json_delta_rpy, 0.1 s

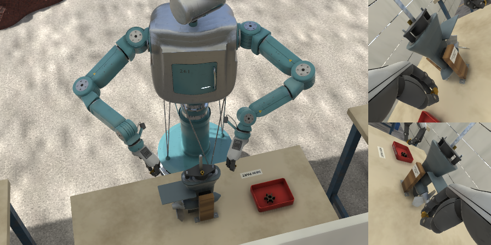R 547 -194 189, 0 0 -100, 68 73 0, 5, tips 15 34 124, 24 52 125, 6 56 125. L 537 137 191, 0 0 -100, -92 39 0, 6, tips 15 -36 124, 24 -56 125, 6 -58 125. Base. Camera 1617 -44 1711, -66 -1 -75, 3 100 -4

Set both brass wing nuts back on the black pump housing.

{"right": {"position": {"x": 3.1, "y": 5.0, "z": 21.2}, "rotation": {"roll": 0.1, "pitch": -0.3, "yaw": -0.5}, "grip": 0.00}, "left": {"position": {"x": 6.8, "y": 0.4, "z": 21.9}, "grip": 0.00}}
